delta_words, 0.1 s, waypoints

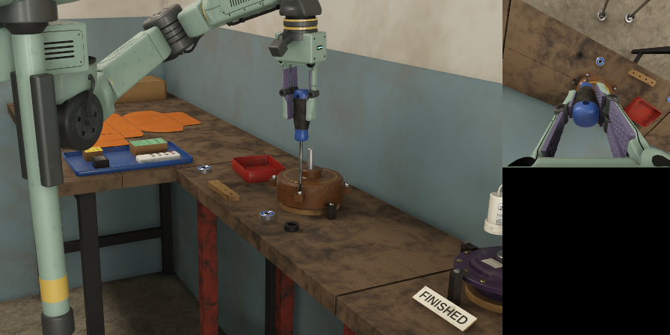R 97 260 1271, 3 100 1, -78 2 63, 31. Base. Camera 1282, 0 28 96, 100 0 0

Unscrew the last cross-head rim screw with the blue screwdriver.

R left 1 down 2 away 1 cw 46 close 9 B500500500
